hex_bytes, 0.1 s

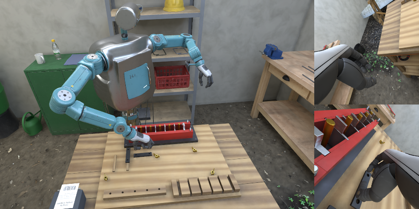R -97 821 776, 0 100 -1, 100 0 9, 17, tips 17 24 106, 17 69 108, 6 43 74. L 302 659 1202, 0 100 0, -74 0 67, 23, tips 15 -28 124, 22 -66 125, 5 -66 125. Base. Camera 1716, -2 56 83, 100 3 0

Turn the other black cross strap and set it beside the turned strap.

8008008008017FE872CB87FB7DB800800826800800800800800800800800800800C0E800800800800800800800800800800800800
